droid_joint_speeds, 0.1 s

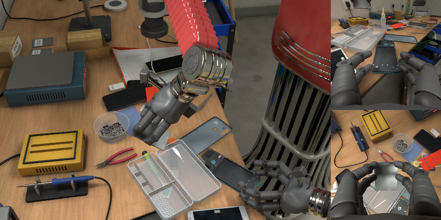R joints 112 1 -108 75 -101 94 32, 625 -25 877, 36 -42 -84, -76 -65 0, 35, tips 18 -26 147, 18 26 147, -18 31 148, -18 -31 148. L joints 0 40 -5 115 102 -56 22, 439 164 746, 33 -90 -29, -94 -34 0, 63, tips 18 39 146, 18 -39 147, -18 -41 147, -18 41 147. Torso joints 304. Camera 875 475 1452, -38 -62 -69, -85 52 -1

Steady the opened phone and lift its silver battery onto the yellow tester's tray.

[-0.07, 0.26, -0.08, -0.25, -0.20, -0.42, -0.74, 0.72, 0.000, 0.000, 0.000, 0.000, 0.000, 0.000, 0.000, 0.000, 0.000, 0.000, 0.000, 0.000, 0.00, 0.00, 0.00, 0.00, 0.00, 0.00, 0.00, 0.50, 0.000, 0.000, 0.000, 0.000, 0.000, 0.000, 0.000, 0.000, 0.000, 0.000, 0.000, 0.000, 0.000]
